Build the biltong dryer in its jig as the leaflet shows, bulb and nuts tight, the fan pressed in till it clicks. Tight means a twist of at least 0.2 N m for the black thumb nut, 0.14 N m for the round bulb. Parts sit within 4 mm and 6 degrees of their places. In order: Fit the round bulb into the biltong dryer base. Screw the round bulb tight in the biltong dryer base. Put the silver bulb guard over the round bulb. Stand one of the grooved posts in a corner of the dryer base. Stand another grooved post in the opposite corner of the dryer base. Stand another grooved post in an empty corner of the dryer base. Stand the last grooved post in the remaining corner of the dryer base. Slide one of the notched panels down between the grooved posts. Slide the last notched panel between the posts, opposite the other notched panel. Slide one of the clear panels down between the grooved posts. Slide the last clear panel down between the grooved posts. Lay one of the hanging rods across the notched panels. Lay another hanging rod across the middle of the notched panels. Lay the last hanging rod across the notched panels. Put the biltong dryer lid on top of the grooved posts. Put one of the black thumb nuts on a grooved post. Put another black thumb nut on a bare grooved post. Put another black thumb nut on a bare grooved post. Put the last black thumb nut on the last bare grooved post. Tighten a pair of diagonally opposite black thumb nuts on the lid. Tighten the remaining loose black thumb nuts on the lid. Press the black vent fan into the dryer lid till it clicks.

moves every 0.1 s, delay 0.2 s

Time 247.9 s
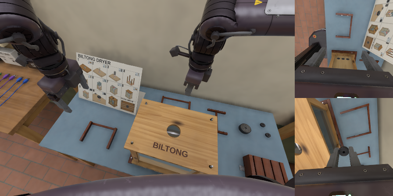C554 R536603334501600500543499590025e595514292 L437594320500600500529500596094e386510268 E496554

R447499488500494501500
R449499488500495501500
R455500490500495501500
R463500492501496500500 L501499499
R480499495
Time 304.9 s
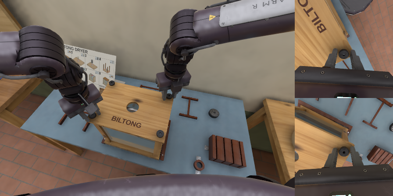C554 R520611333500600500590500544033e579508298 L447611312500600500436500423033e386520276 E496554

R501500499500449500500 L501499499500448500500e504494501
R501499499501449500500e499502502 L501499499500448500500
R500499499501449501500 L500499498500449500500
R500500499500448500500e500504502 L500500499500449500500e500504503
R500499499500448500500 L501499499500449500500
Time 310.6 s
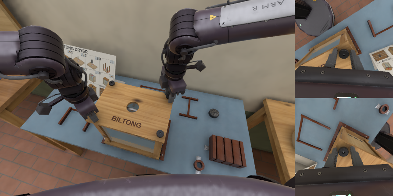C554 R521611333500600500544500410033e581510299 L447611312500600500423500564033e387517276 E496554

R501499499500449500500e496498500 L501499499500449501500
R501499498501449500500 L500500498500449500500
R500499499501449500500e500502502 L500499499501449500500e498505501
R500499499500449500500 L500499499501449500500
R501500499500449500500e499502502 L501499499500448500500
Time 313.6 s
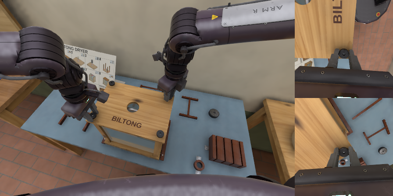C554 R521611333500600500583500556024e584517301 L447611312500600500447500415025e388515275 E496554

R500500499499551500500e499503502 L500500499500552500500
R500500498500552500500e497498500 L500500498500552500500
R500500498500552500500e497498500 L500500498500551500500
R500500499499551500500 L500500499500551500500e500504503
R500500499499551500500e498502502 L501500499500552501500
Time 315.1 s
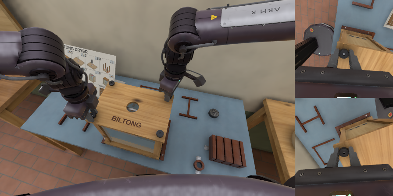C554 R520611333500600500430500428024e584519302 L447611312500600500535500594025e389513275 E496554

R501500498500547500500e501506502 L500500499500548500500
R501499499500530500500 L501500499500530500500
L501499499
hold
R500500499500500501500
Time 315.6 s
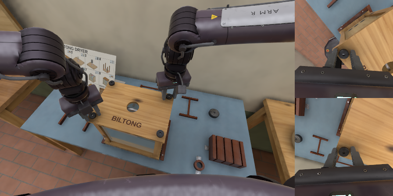C554 R520611333500600500401500486033e585520302 L447611312500600500585500553033e390512275 E496554

hold
hold
R501499498500478500500 L501499499500479500500
R501499498500457500500e495492499 L500499499500457500500
R500499499501449500500 L500499499500449500500
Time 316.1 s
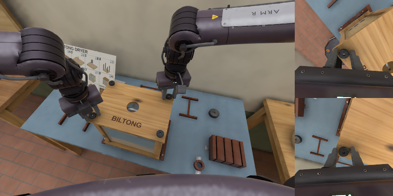C554 R520611333499600499404499473033e585520302 L447611312500600500577500564033e389513275 E496554

R500499499501449500500 L500500499500448500500
R501500499500449500500e494491498 L501500499500448500500e500505503
R501500499500448500500 L501499499500449501500
R500499499500448500500 L501499498500449501500
R500499499500449501500e494490497 L501500498501449500500
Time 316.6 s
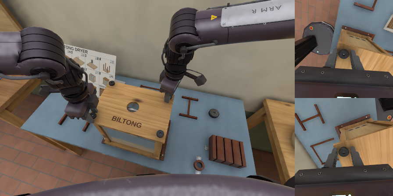C554 R521611333500600499459500409033e584516301 L447611312500600499500501600033e388515275 E496554

R501499499501449501500 L500500499501449500500
R500499498501449500500 L500499499500448500500e500503502
R500499499500449500500 L500499499500448500500
R501500499500449500500e492490497 L500499499500449500500
R501499499501449500500e497496499 L501499499500449500500
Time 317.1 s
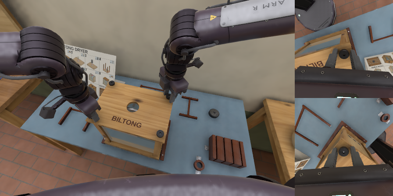C554 R520611333500600499561500421033e580510299 L447611312500600500412500547033e387519276 E496554

R500499499500448500500 L501500499500448501500
R501500499500449500500e499502502 L501500499500448501500e501503503
R501500499500449501500 L500499499500449500500e503495500
R501500499500449501500e499500500 L501499499501449500500e503494499
R501499499501448500500e501504502 L501499498501449500500
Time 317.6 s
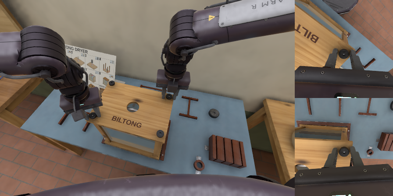C554 R521611333500600499600500506033e579508298 L447611312500600499411500454033e386520276 E496554

R501499498501448500500 L500500498500449500500
R500499499500449500500e500502502 L500499499500448500500
R500499499500449500500 L501499499500448500500e503497502
R501500499500449500500e499501502 L501500499500449500500e505493501
R501499499500449500500 L500499499500449500500
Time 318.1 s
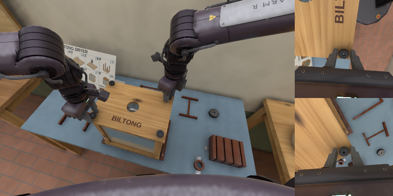C554 R521611333500600500551500586033e579508298 L447611311500600500489500401033e386520276 E496554

R501500499500449501500e498501501 L500499499500448500500e500503503
R500499499500448501500e501504502 L500500499500448500500
R500500498500449500467 L501500499500449500467e501501502
R501500499500449500500 L501499499500449500500e504495501
R500499499500452500500 L501499498500452500500
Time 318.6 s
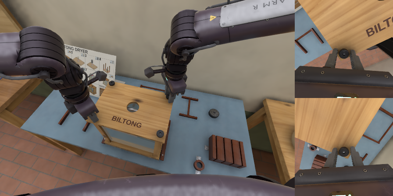C554 R521611333499600500466500594033e580509298 L447611312500600500570500428033e386520277 E496554

R500499499500470500500 L501499498500470500500
R500499499500493500500 L500499499500493500500
R501499499500520500500 L500499499500520500500e503495500
R501499498500541500500 L501499499500542500500
R501499498500550500500 L501499499500550500500
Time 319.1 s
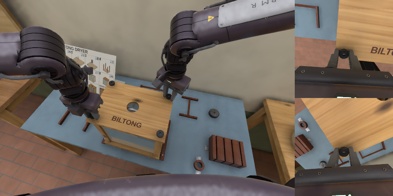C554 R521611333500600499430500572025e578506297 L447611311500600500593500464025e387519276 E496554

R501499499500552500500 L501499499500551500500e504494501
R500499499500552500500 L501499499500552500500
R500499499500551500500 L501499498500552500500
R500499499500551500500 L500499498500551500500
R501499499500552500500e502509504 L500499499500551500500
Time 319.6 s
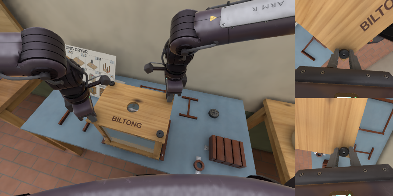C554 R520611333500600500510500599025e581511299 L447611312500600500532500405025e387517276 E496554

R501499498500552500500 L500499499499552500500
R501499498500551500500 L500499499499552500500
R500499499499551500500 L501499498500551500500e504494500
R500499499499552500500 L501499498500551500500
R500499498499551500500e499505503 L500499498500552500500
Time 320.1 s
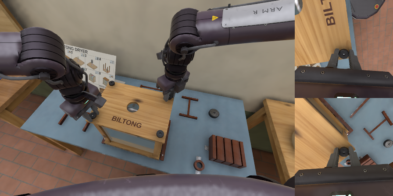C554 R521611333500600500592500538025e584518301 L447611312500600500432500427025e388515275 E496554

R500499498499551500500e497497500 L500499498500552500500
R500499498500551500500 L500499498500551500500
R500499498500551500500e499503502 L500499499500551500500
R501499499500551500500e497497500 L501499499499552501500e501503504
R501499499499552500500 L501499499500552501500
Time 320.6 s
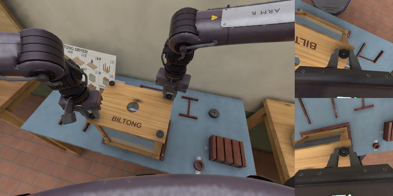C554 R521611333500600500584500445025e585519302 L447611311500600500401500516025e389512274 E496554

R500499498499552500500e498500501 L500499499500551500500
R500499498500551500500e496496500 L500499499500551500500
R501499498500551500500 L500499499500551500500e501500502
R501499499500551500500e498501502 L500499499500552500500e498507504
R501499499499552500500e497499501 L500499499500552500500
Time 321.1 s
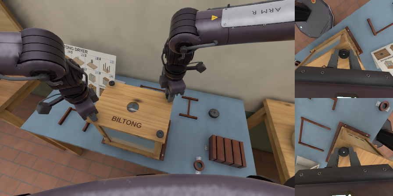C554 R521611333500600500501500400025e585519301 L447611312500600500458500591025e389512275 E496554

R500499499499552500500 L500499499500551500500
R500499498500551500500e499501501 L501499498500551500500
R501499498499551500510e497497500 L501499498500552500510
R500499498499552500508 L501499499500552500508
R500499499500548500500 L500499499500548500500
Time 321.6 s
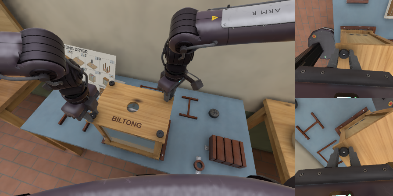C554 R521611333500600500418500443025e584518301 L447611311500600500552500585025e390512274 E496554

R500499499500529500500e500504502 L500499499500530500500
R501499499500510500500
hold
hold
hold
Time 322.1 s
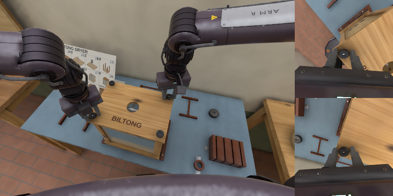C554 R521611333500600500401500486033e585520302 L447611312500600500585500553033e390511274 E496554

hold
R500500499500479500500 L501499499500478500500
R500500499500457500500 L501499499500457500500e499504503
R501499499500449500500 L500500499500449500500
R501499498500449500500e495490497 L500500499500449500500
R500499498500448500500 L501499499500449500500
R500499499500448501500e494490498 L501499499501448500500e499504502
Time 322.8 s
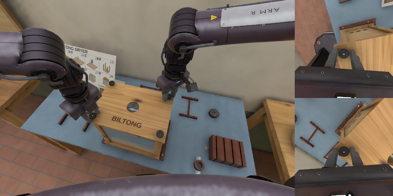C554 R521611333500600500421500439033e584518302 L447611312500600500547500588033e390512275 E496554

R500500499500449501500 L500499499501448501500
R501500499501449500500 L500499499500449500500
R501499499501449500500e492490497 L501500499500449500500
R500499499500449500500 L500500498500449500500
R500499499500449500500 L500499498500449500500e499504502
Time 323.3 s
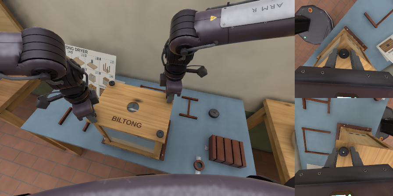C554 R521611333500600500516500401033e581511299 L447611312500600500445500583033e388516276 E496554

R501499499500449500500e497498500 L500499499500448500500
R501499499500449500500 L501499499500448500500
R501500499500449501500 L501500499500449501500
R500500499500448501500e500501501 L501499499500449501500e501503503
R501499499501448500500 L501499499500449500500
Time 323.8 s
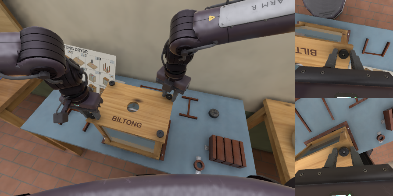C554 R520611333500600499591500458033e579508298 L447611312500600500400500501033e386520277 E496554

R501499499501449500500e500503502 L501499499501449500500
R500499498500449500500 L500500499501448500500e501501502
R500500499500449500500e499502502 L500500498500448500500e504494501
R501499499500449501500 L500499499500449500500
R501500499500449501500e499501500 L501499499500449500500e501501502
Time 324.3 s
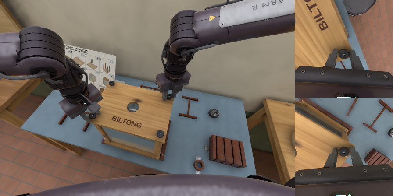C554 R521611333500600500590500543033e579508298 L447611312500600500436500423033e386521277 E496554

R501499499500449500500e500503502 L501499499500448500500
R500499499500448500500 L501499499500448500500
R500500499500448500500e499502502 L501500499500449500500e503497502
R500500499501449500500 L500500498500449500500e504494501
R501499499500449501467e499499500 L500499499500449500467
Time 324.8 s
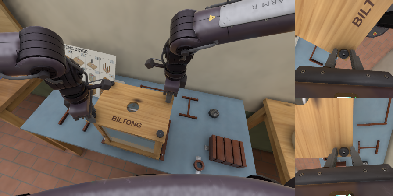C554 R520611333500600499504501600033e579509298 L447611312500600500537500407033e386520277 E496554

R501499498500449500500 L500500499500448500500
R501500499500452500500 L501499499500452500500e500504503
R500499499500470500500 L501499499500470500500
R500499499500493500500 L500499498500493500500
R501499499500520500500 L500499498500520500500
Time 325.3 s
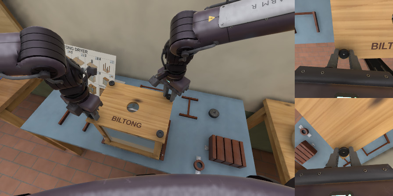C554 R521611333500600500424500565025e578506297 L447611312500600500596500473025e386521277 E496554

R501499499500542500500 L501499499500542500500e503496501
R501499499500550500500 L501499499500550500500
R501499498500551500500 L501499499500551500500e505494501
R500499498500552500500 L500499499500552500500
R500499499500552500500 L500499498500552500500
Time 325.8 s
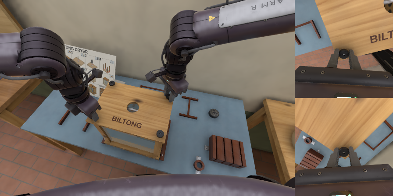C554 R521611333500600500471500596025e581511299 L447611312500600500566500425025e386519276 E496554

R501499499500551500500 L501499498500551500500e504494501
R501499499500551500500 L501499499500551500500
R500499498500551500500 L500499499500552500500
R500499498500551500500e500508504 L500499499500552500500e505494500
R500499499499552500500 L500499499500551500500
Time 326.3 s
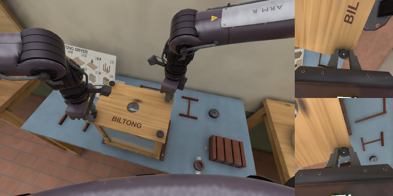C554 R521611333500600500563500577025e584517301 L447612312500600500474500403025e387517276 E496554

R500499499499552500500 L501499498500551500500
R500499498500551500500e497499501 L501499498500552500500e505493501
R501499498500551500500 L500499499500552500500
R501499498499551500500e499503502 L500499498500551500500e502500502
R500499499499551500500e497498500 L500499499500551500500
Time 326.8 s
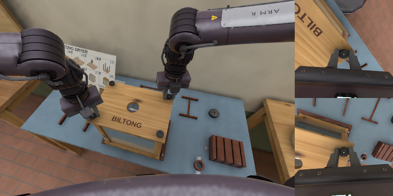C554 R520611333500600500600500491025e585519302 L447612311500600500405500468025e389513275 E496554

R500499499500552500500e496498500 L500499499500552500500
R500499498500552500500 L500499499500552500500
R501499498499551500500e498500501 L501499499500551500500e501501504
R501499499499551500500e497497501 L501499499500551500500e498508505
R500499499500551500500 L500499499500552500500
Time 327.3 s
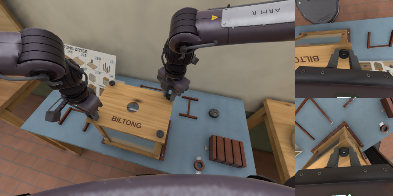C554 R521611333500600500556500417025e585519302 L447611312500600500415500552025e390512274 E496554

R500499498500552500500e497500501 L500499498500552500500
R501499498499552500500e497497500 L501499498500552500500
R501499498499551500500 L501499498500552500500e502500502
R500499499499551500500e498500501 L500499499500552500500e500505503
R500499499499552500500e497499501 L500499499500551500500
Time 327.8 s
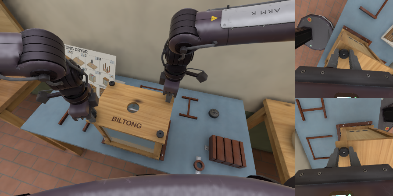C554 R521611333500600500454500411025e585519302 L447612312500600500506500600025e389513275 E496554

R500499498500552500500 L500499498500551500500
R501499499500548500500e502508503 L500499498500549500500
R501499499500530500500 L501499499500531500500
R501499499500512500500 L500499498500512500500
hold
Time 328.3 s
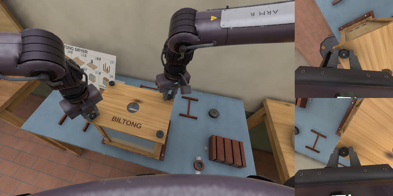C554 R520611333500600500402500481025e585521302 L447611311500600500582500557025e389512274 E496554

hold
hold
hold
R501499499500500500513 L500499499500500501514
hold
hold
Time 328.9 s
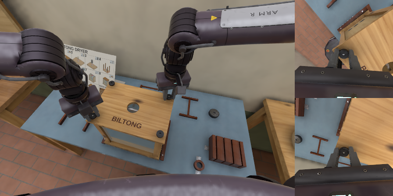C554 R521611333500600500401500485025e585521302 L447611312500600500585500553024e389512274 E496554

hold
hold
hold
hold
hold
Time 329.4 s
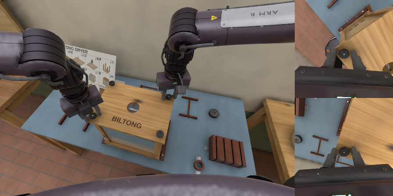C554 R521611333500600500401500485038e585521302 L447611312499600500585501553038e390512275 E496554

hold
hold
R499500498
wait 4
R500487499e499491496 L501487499
R500475498500499500500e497479491 L501475500500498500500
R499474491500494500500e498479490 L503474506500492500500
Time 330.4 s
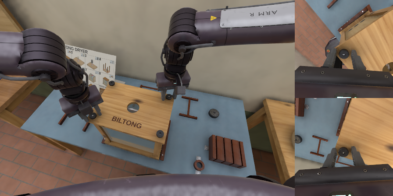C554 R520611332500600499401500485038e585519302 L447611312499600500585501553038e390511274 E496554

R497481484500488500500e499486492 L505481513500486500500
R496489483500484500500 L506490519500484500500
R495495483500483500500 L506496521500482500500
R495498482500482500500 L507498520500482500500
R495499480500482500500 L507498519500482500500
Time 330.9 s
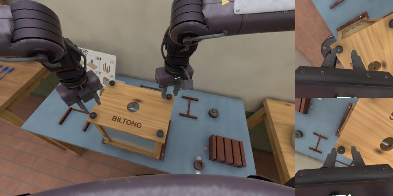C554 R519601327500600500406500467038e585512298 L449601319500600500572500570038e394508276 E496554

R495498479500483500500 L506498518501482500500
R495498480500483501500 L506498518501482500500
R495498481500483501500e498495498 L506498519501482500500
R495498481500483500500e496493498 L506498520500482500506
R495498481500483500500 L506498520500482500500
